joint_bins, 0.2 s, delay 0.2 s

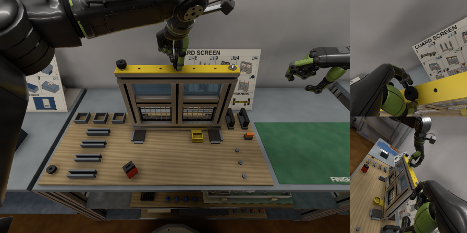R joints 78 75 -61 86 135 -77 -59, 463 -341 343, 12 32 -94, 32 88 35, 25, tips 16 19 106, 17 75 108, 6 44 74, -10 40 66, -22 39 59. L joints 111 8 -95 76 73 -89 85, 571 -9 354, 0 0 -100, -96 -29 0, 36, tips 15 -21 124, 23 -72 125, 6 -72 125, -10 -40 66, -22 -39 59. Torso joints 460. Base. Head 0 49. Camera 102 -3 626, 66 0 -75, 0 -100 0

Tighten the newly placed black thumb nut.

128 128 128 128 128 128 128 66 128 128 128 128 128 128 128 128 128 128 128 128 128 128 128 123 103 127 80 132 99 158 76 128 126 128 128 127 129 128 129 128 128 128 128 128 128 128 128 128 128 128 128 128
